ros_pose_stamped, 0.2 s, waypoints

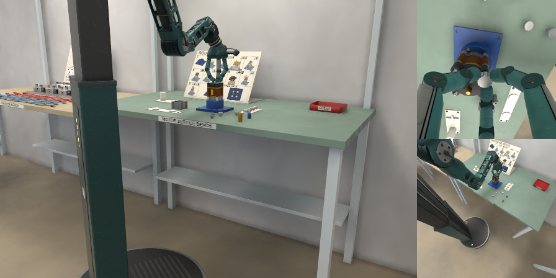R 476 266 1001, -1 0 -100, -98 -17 1, 16, tips 0 -18 151, 12 7 150, -14 8 151. Base. Camera -300 -1185 1166, 43 86 -26, 89 -45 0
pose: {position: {x: 0.4757, y: 0.2661, z: 1.0007}, orientation: {x: 0.766, y: -0.643, z: -0.002, w: 0.003}}
gripper: {position: 0.0159}
thumb: {thumb_x: 0.0000, thumb_y: -0.0183, thumb_z: 0.1511}
index: {index_x: 0.0122, index_y: 0.0071, index_z: 0.1501}
middle: {middle_x: -0.0142, middle_y: 0.0082, middle_z: 0.1508}
base: {forward: 0.0000, left: 0.0000, turn_left: 0.000}

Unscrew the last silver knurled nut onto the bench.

pose: {position: {x: 0.4765, y: 0.2670, z: 1.0006}, orientation: {x: 0.785, y: -0.619, z: -0.002, w: -0.001}}
gripper: {position: 0.0154}
thumb: {thumb_x: 0.0000, thumb_y: -0.0193, thumb_z: 0.1511}
index: {index_x: 0.0132, index_y: 0.0081, index_z: 0.1501}
middle: {middle_x: -0.0153, middle_y: 0.0082, middle_z: 0.1508}
